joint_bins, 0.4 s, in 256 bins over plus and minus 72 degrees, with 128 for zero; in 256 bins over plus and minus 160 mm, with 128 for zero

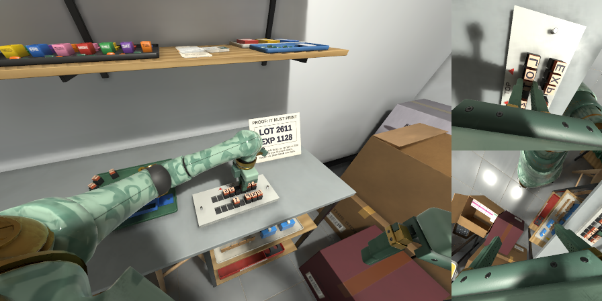R joints 109 55 -80 138 -114 121 -137, 328 -199 1057, -1 0 -100, 0 100 0, 110. L joints 59 22 -52 90 103 -135 -124, 516 135 857, 0 0 -100, -70 -71 0, 17. Torso joints 299. Base. Head 26 40. Camera 158 37 1344, 69 33 -64, 43 -90 0

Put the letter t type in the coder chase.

128 128 128 128 128 128 128 255 128 128 128 127 127 128 126 74 128 128 128 128 128 128
